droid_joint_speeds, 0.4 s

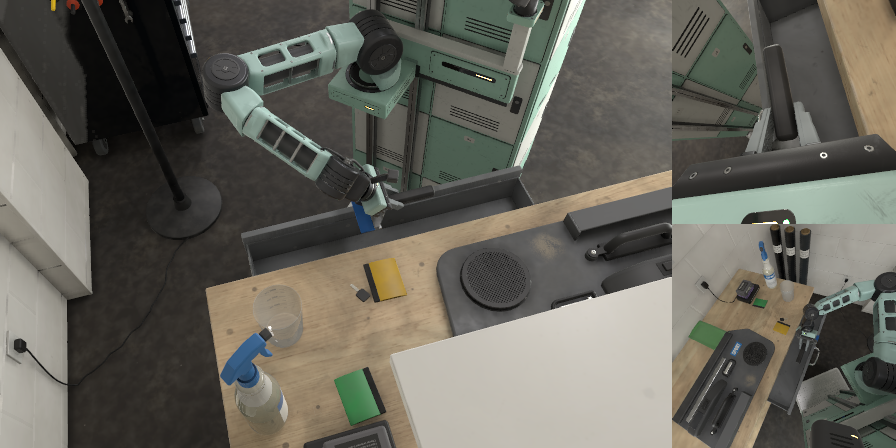R joints 38 83 80 124 131 -60 -63, 489 86 933, -54 39 -75, 70 70 -14, 28. Torso joints 712. Camera 1243 406 2066, -46 -30 -84, -50 87 -4

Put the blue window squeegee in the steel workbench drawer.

[-0.16, 0.12, -0.18, -0.19, -0.08, -0.01, -0.03, 1.00, 0.000]
